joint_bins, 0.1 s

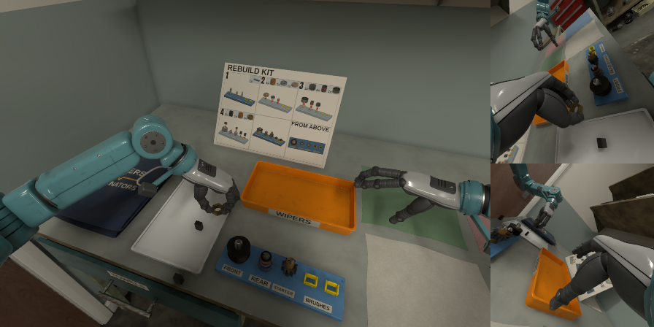R joints 109 34 -143 72 -143 -51 -127, 574 -133 139, 12 56 -82, 18 80 57, 96, tips 15 -12 123, 21 106 124, 4 106 125. L joints 45 52 -35 113 79 -74 -25, 453 207 110, 0 1 -100, -39 92 1, 21, tips 15 -28 124, 21 -63 125, 4 -65 125. Torso joints 283. Base. Head 20 41. Camera 157 29 546, 71 26 -66, 34 -94 0

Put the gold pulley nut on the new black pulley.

128 128 128 128 128 128 128 255 128 128 128 128 128 128 128 128 128 126 126 126 140 114 128 149 15 128 128 128 128 128 128 128 128 128 128 128 128 128 128 128
